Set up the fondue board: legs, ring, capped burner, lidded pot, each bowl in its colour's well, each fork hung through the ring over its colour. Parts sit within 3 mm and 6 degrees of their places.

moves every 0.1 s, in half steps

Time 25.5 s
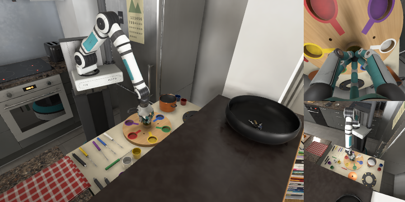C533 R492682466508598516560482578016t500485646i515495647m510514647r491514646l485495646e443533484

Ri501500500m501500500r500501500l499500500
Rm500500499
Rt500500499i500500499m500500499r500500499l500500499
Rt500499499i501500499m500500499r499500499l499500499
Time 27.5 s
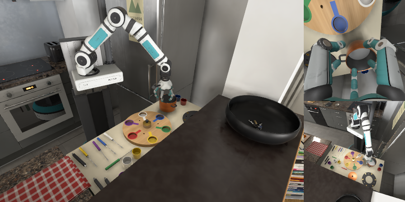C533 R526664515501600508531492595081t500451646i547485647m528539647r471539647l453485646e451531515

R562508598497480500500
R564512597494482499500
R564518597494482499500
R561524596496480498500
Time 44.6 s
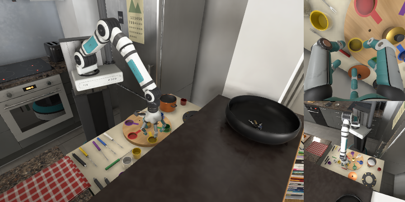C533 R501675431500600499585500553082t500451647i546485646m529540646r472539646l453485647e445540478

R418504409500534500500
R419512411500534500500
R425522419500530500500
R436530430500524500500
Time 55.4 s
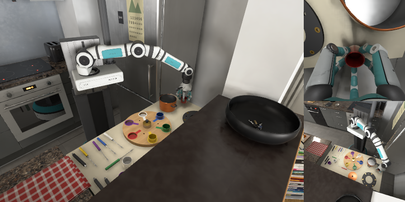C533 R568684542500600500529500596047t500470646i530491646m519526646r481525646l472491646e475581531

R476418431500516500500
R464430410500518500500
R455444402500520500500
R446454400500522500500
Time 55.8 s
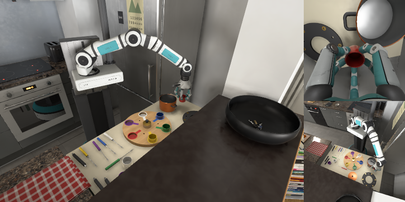C533 R560670522501600500542500591047t500470646i530491646m519526646r481525646l472491645e470560522

R438464399498524501500
R432472401498524501500
R427478405501522502500
R421482407501522502500
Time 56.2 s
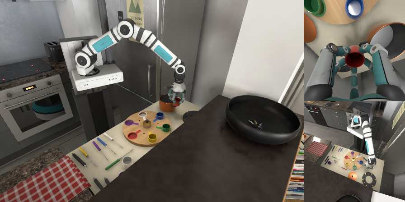C533 R545665500501600500558499582047t500470646i530491646m519526646r481525646l472491645e462545512

R418486409498522501500i466508480r522474481l530510482
R415490411498520501500
R410494415498520501500
R408498419500520500500
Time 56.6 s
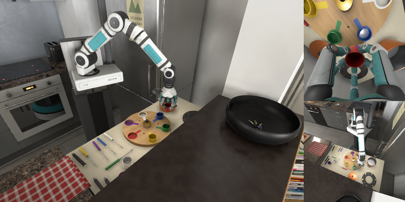C533 R526664480501600500570500571047t500470646i530491646m519526646r481525646l472491645e452535503

R406502423500520500500
R403506422498520501500
R401510426498520501500
R401514429498518501500
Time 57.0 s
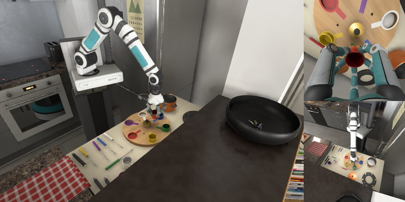C533 R504666463501600500580500559047t500470646i530491646m519526646r481526646l472491645e443528495

R399518433500516500500
R398522436500518500500
R399530440498518501500m478471479r523475481
R402540445498514501500
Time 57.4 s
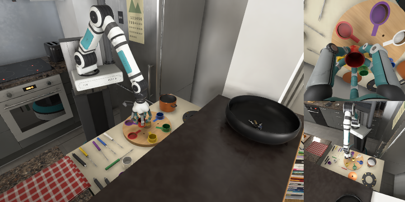C533 R482672449501600500587499549047t500470646i530491646m519526646r482526646l472491645e435526486

R414550454498512501500
R431556467500510500500
R457548482500506500500
R480534493
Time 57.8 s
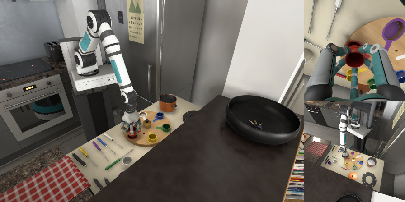C533 R470684443501600500590499543047t500470646i530491646m519526646r482526646l472491645e434531477

R494516499
hold
hold
hold
hold
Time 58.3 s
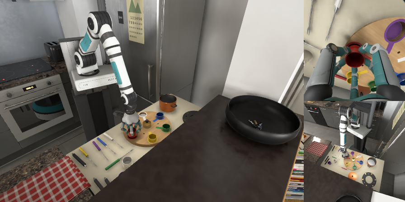C533 R470685442500600500590500543047t500470646i530491646m519526646r482526646l472491645e435532476

R496502498501500502500
R496508498503500500500
R497516500
R497520500
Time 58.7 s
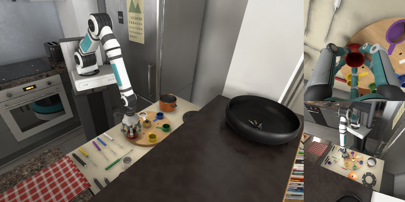C533 R469688442500600501590499543047t500470646i530491646m519526646r482526646l472491645e435534474

R497520500
R498516501
R498508501
Rm477472479l530509483
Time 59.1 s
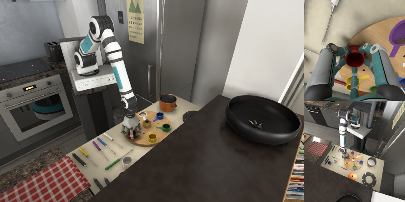C533 R469691442500600501590499543047t500470646i530491646m519526646r482526646l472491645e437537473

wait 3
Rt500513495i482505492m487485492r513486493l516505493
R497496500t500501500i499500500m500499500r500499500l501500500
Rt500499500i501500500m500501500r500501500l499500500
hold
Rt500500499m500500499r500500499l500500499
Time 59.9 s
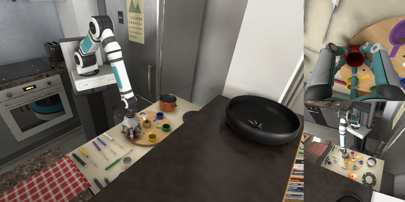C533 R469691442500600501590499543052t500468647i533490647m521528647r480528646l470490646e437537473

Rt500499499i500500499l500500499
Rt500495500i504498500m502503500r498503500l496499500
R497496502t500490500i508496500m504507500r495508500l491497501
R497484502t500489500i511496500m506509500r492510500l488496501
R501468502t500489500i511496500m506509500r492510501l488496501
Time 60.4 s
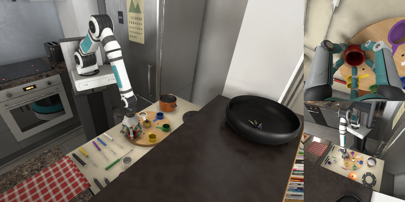C533 R469689442500600501590499543071t500457646i541487647m525535647r474535646l460488646e436536473

R512452503500498500500t500492500r495506500l491497500
R529442506499494498500r498503500
R563442511499488498500t500498500
R593448518499484498500
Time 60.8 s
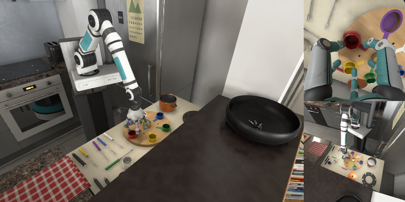C533 R480677444501600500587499549082t500451646i546485647m528539647r471540646l454485646e435530480

R610458521500482500500
R615464522503482500500
R617470523503484500500
R618474522500486500500
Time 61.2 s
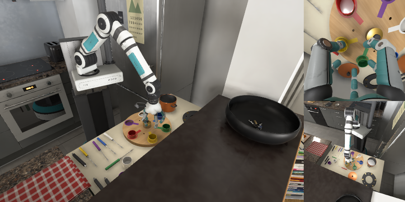C533 R506670449500600501580500560082t500451646i547485647m528540647r471540646l453485646e443534485

R618480522500486500500
R619484524500488500500
R621488523499490498500
R618494522499490498500
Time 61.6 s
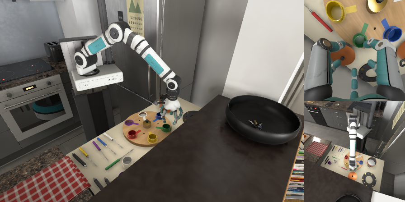C533 R534667454499600500574501567082t500451646i547485647m528540647r471540646l453485646e455545488

R607504520499490498500
R590512518499492496500
R558518512
R526520505499498498500
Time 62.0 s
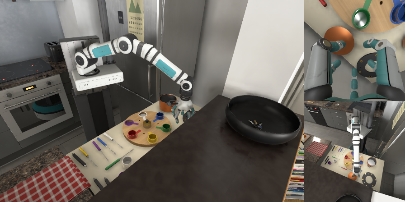C533 R551671457499600500571501570082t500451646i547485647m528540647r471540646l453485646e465562490

R508512501
hold
hold
hold
hold
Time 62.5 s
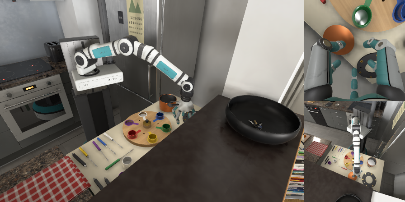C533 R552672457499600500571501571082t500451646i547485647m528540647r471540646l453485646e466564490

B501495500
B502487500
B504477500
B505468500
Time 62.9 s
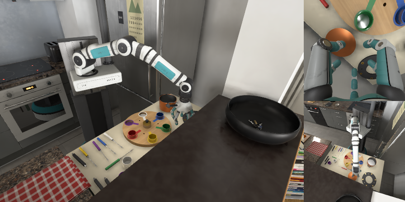C533 R548672454499600499571501571082t500451646i547485647m528540647r471540646l453485646e462564487

B506460500
B507453499
B508447499
R497498502 B509442500
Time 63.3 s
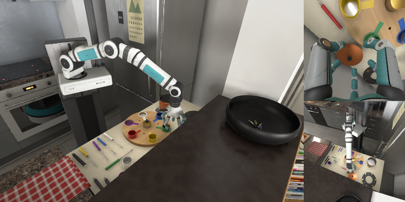C533 R531672440500600500571501570082t500451646i547485647m528540647r471540646l453485646e445564474

B510437500
B511434499
B511434499
B510434500
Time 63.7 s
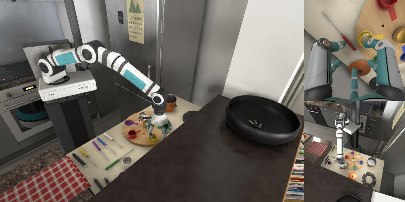C533 R508672422500600500571500570082t500451646i547485647m528540647r471540646l453485646e422564456

B510435500
B510437500
B509441499
B508446499
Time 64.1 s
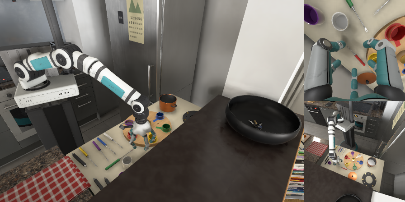C533 R486672405500600500571500570082t500451646i547485647m528540647r471540646l453485646e400564438

B507453500
B506460500
B505468500
B504476500
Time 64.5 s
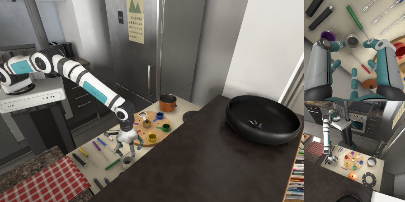C533 R471672393500600500571500570082t500451646i547485647m528540647r471540646l453485646e385564427

B503485500
hold
hold
hold
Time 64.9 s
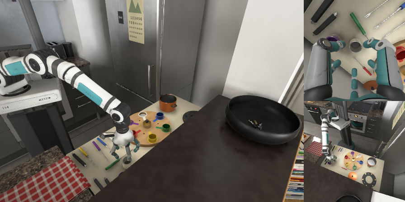C533 R468672391500600500571501570082t500451646i547485647m528540647r471540646l453485646e382564425

hold
hold
R496498501
R497508502e503518500
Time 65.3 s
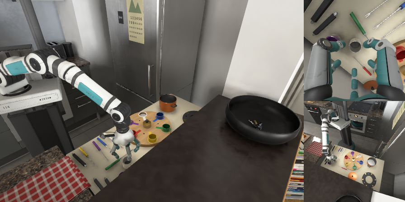C533 R468672391500600500571501570082t500451646i547485647m528540647r471540646l453485646e382564425

R498524501e503534500
R498538501e503546500
R498544501e503550500
R496540501e503548500
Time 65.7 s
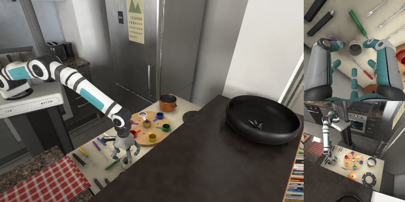C533 R468680391499600500571501570082t500451646i547485647m528540647r471540646l453485646e383572425

R496528501e500538500
hold
R498498501
hold
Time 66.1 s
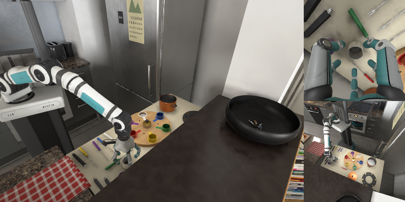C533 R468684391500600500571501570082t500451646i547485647m528540647r471540646l453485646e382576425

hold
hold
R498510504t500501500i499500500m499498500r501499500l501500500
R498522507t500505500i495501500m497496500r503496500l504501500
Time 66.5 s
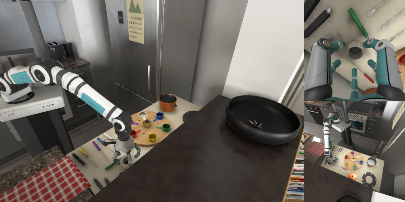C533 R468685391500600500571501570082t500451646i546485647m528539647r471540646l454485646e383577425

R498534504t500508500i492503500m495493500r505494500l508502500
R497538502t500510500i490503500m494491500r506492500l510503500
R496528501t500511500i489504500m493491500r506491500l511503500
R497512500t500511500i489504500m493490500r507490500l511504500
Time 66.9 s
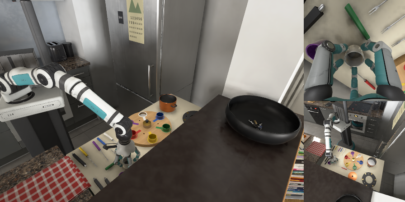C533 R468693392499600500571501570061t500462647i537488647m522531647r477532646l463488646e384581424

R497504500t500511500i489504500m496494500r507490500l511504500
Rt500505500i495502500m497495500r503496500l505502500
Rt500502499i498500499m498497498l502500499
Rt500510495i486504493m490486492r509487493l514504493
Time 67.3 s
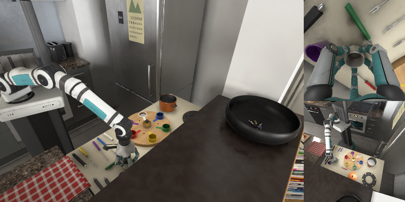C533 R468693392500600500571501570050t500468647i531490647m520527648r480527648l469490647e384582424

Rt500520490i474508486m483476485r516477486l526508486
R497496502t500526486i467511480m478471479r521471479l533511480
R497484502t500525487i468511481m479472480r520472480
R498468507502498499500
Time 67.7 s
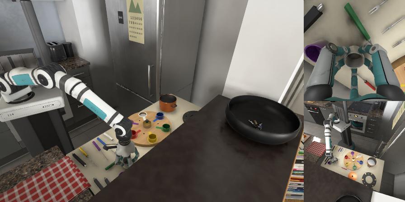C533 R468693392500600500571501570047t500469646i528491646m519525646r481526646l470491646e384581425

R501450529502494499500t500524488i469510482l533509481
R504438556500490500500
R509440586500488500500
R512450603500484500500
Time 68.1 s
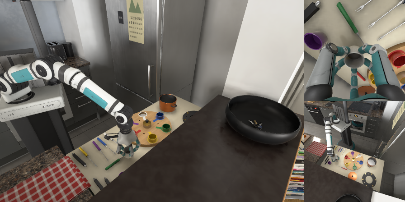C533 R470681404500600500566500575046t500469646i528491646m519525646r481526646l470491646e382571431

R513462612500482500500
R513470615500482500500m478473481r521473481
R512476618500480500500
R512480618500480500500
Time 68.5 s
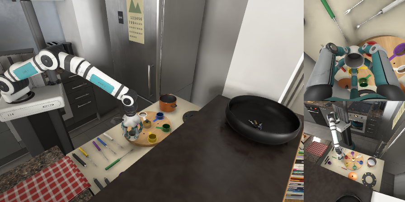C533 R473674429500600499555500584046t500469646i528491646m518525646r481526646l470491646e383566443

R512486618501482502500
R513490619501482502500
R513494619502480499500
R512496618502480499500
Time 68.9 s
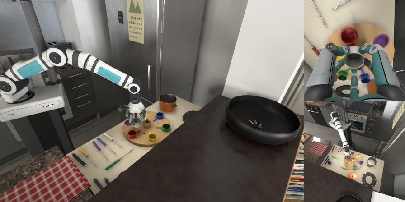C533 R477673456500600500542500591046t500469646i528491646m518525646r481526646l470491646e384567455

R512502618500480500500
R513508619500480500500
R512514618502482499500
R513522612502482499500
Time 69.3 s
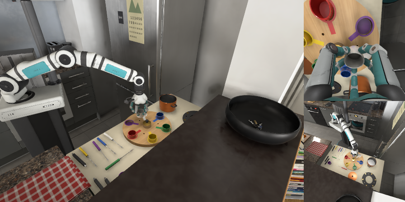C533 R481675482500600500528500596046t500469646i528491646m518525646r481526646l470491646e386574468

R510534597502484499500
R507544577502488499500
R504540546500492500500
R500530520
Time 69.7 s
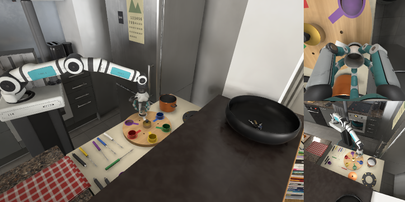C533 R483684499499600499518501598046t500469646i528491646m518525646r481526646l470491646e389588476

R498514504
hold
R496496498502500499500
hold
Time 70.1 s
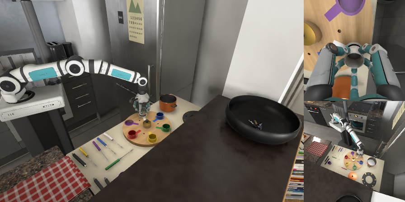C533 R483686500500600500518500598046t500469646i528491646m518525646r481526646l470491646e389589476

hold
R497498500m478474481r521473480l533508481
hold
hold
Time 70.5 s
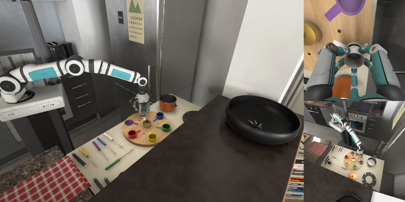C533 R483686500500600500518500598047t500469646i528491646m518525646r481526646l470490646e389589476

R497502500499500498500
R498508497
R496514498
R497520500
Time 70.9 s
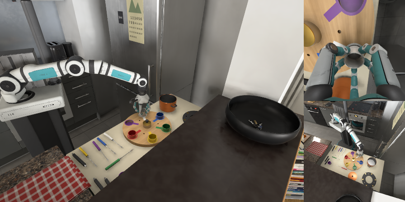C533 R483688499500600500518500598047t500469646i528491646m518525646r481526646l470490646e389590476

R497520500
R497516500
R497506500
hold
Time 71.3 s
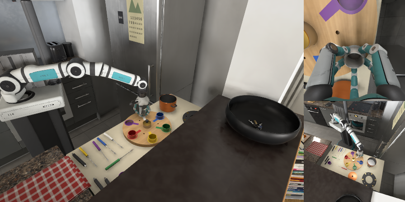C533 R483692500500600500518500598046t500469646i528491646m518525646r481525646l470490646e390593476

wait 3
Rt500513495i484506493m488486493r512485492l518505493
Rt500499500i499500500m500499500r500499500l501500500
Ri501500500m500501500r500501500l499500500
hold
Rt500500499m500500499r500500499
R496498498t500499500i500500499m500501500l500500499
Rt500496500i504498500m503504500r498503500l496498500
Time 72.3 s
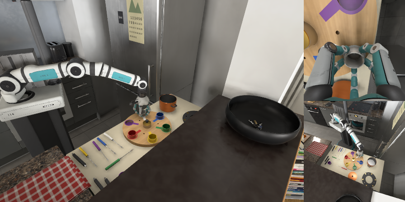C533 R483692499500600500518500598052t500466646i531490646m520528646r479528646l467490646e390593476

R497496500t500490500i510496500m506508500r495507500l491497500
R497484500t500489500i513496500m507509500r493511500l488496500
R496468498t500489500i513496500m507509500r493510500l489496500
R494456489499502498500i508498500
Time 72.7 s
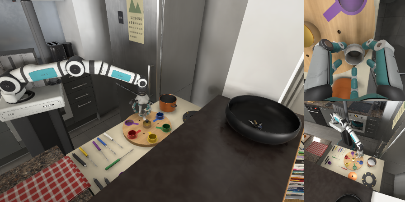C533 R483687499500600499518500598077t500454646i544486646m527537647r472538646l455486646e389591476

R493452473500504500500r498503500
R490454440500508500500
R488464410500512500500
R485472392500514500500
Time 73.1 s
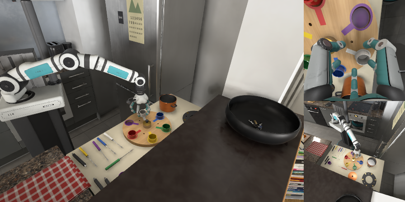C533 R481679484501600499525500597081t500452646i546485646m529539647r471539646l453485646e387578470

R483480386500514500500
R483484383500516500500
R483486383500516500500
R483488383500516500500
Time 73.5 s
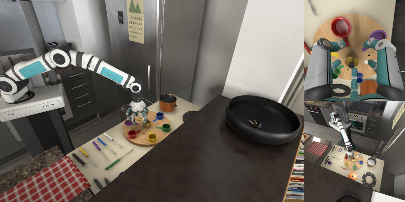C533 R478676458501600500537500593081t500451646i546485646m529539647r471539646l453485646e385569458

R483492383498516501500
R483494383498516501500
R483496383500516500500
R485494385500516500500
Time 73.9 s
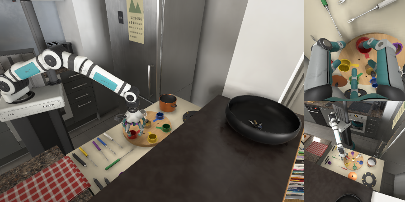C533 R475675431500600500548500588081t500451646i546485646m529539647r471539646l453485646e384567445

R485496385500516500500
R483500383499514498500
R483502383497514500500
R483502383498516501500
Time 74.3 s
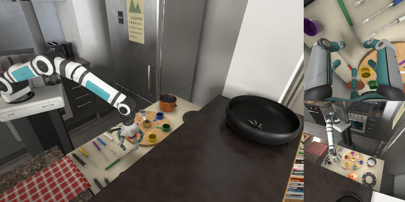C533 R472676405500600500558500582081t500451646i546485646m529539647r471539646l453485646e382569433

R483506383500516500500
R485510385500516500500
R484512387500516500500
R484518397499514498500
